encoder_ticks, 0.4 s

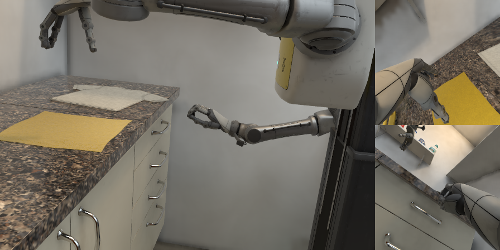R joints -40 18 -8 117 27 25 -13, 376 -382 321, 88 -4 -47, 47 -2 88, 0, tips 27 92 110, 25 101 118, 5 91 120, -14 85 115. L joints 84 39 -55 88 -122 90 -120, 683 33 637, 0 0 -100, -100 0 0, 104, tips 9 10 133, 25 -112 135, 6 -113 135, -11 -113 131. Torso joints 712. Base. Camera 273 1008 742, 8 -96 -28, -99 -11 8
1590,2258,1962,3376,2355,2330,1897,0,27,92,110,25,101,118,5,91,120,-14,85,115,3006,2497,1423,3046,655,3067,684,104,9,10,133,25,-112,135,6,-113,135,-11,-113,131,712,0,0,2048

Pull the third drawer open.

1588,2258,1963,3381,2358,2327,1895,0,27,92,108,25,92,116,5,90,120,-14,84,115,3048,2501,1440,3020,686,3094,660,104,9,10,133,25,-112,135,6,-113,135,-11,-113,131,668,0,0,2048
